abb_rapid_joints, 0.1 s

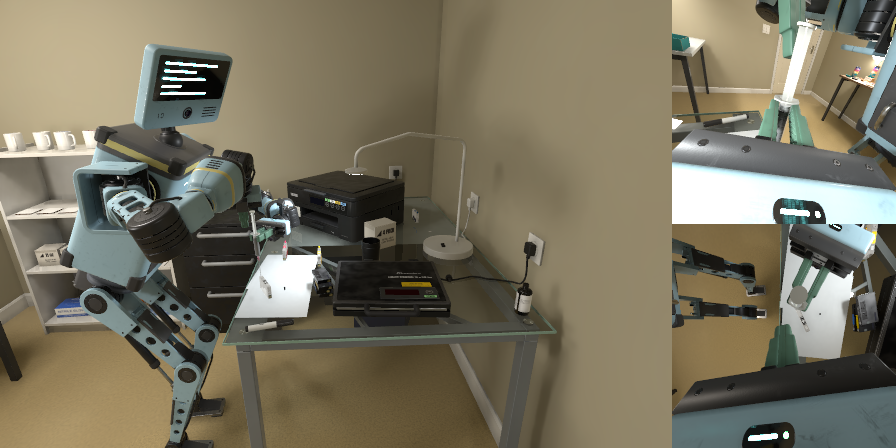R joints 114 57 -69 132 110 -85 -26, 358 -163 257, -8 37 -93, 98 21 0, 0. L joints 78 21 -69 95 -42 52 -82, 379 -112 188, -45 -89 -1, -89 45 -1, 16. Torso joints 391. Base. Camera 597 -1217 621, 3 94 -34, 100 -5 -3
T_ROB_R: MoveAbsJ [113.7,57.4,-68.8,131.7,109.8,-84.9,-25.8], vmax, fine, tool0;
T_ROB_R: g_MoveTo 0.0;
T_ROB_L: MoveAbsJ [78.2,20.5,-69.3,94.5,-42.1,51.9,-82.5], vmax, fine, tool0;
T_ROB_L: g_MoveTo 15.6;
Set_torso [391.2];
Set_base [0.0,0.0,0.0];

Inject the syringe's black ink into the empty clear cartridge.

T_ROB_R: MoveAbsJ [120.9,48.9,-67.6,125.9,113.5,-91.5,-20.5], vmax, fine, tool0;
T_ROB_L: g_MoveTo 0.0;
Set_base [-0.1,0.0,0.0];
